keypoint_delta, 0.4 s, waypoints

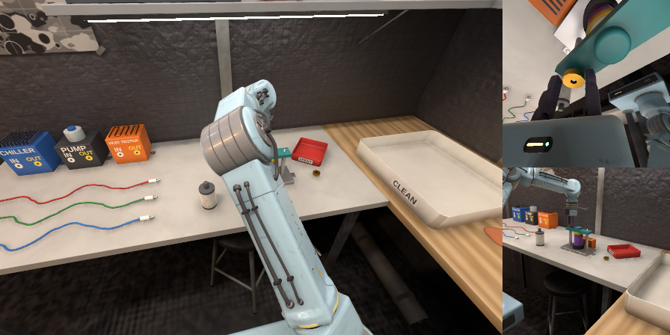R 21 440 618, -1 100 -1, 95 1 -32, 38. Base. Head -12 40. Camera 1426, 0 64 77, 100 0 0

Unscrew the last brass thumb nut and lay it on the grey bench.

R498501498502500506498500494 B500500500 E500500
